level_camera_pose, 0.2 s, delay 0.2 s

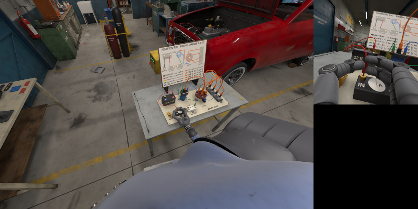R 186 812 579, -42 -10 90, 90 -12 41, 1, tips 0 -14 159, 15 8 161, -15 10 160. Base. Camera 1723, 0 79 62, 100 0 0
R546703395458490590590488541001t500500500i500500500m500500500 B500500500

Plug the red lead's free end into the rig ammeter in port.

R547704394458490590590488541000t500517489i500485491m500486492
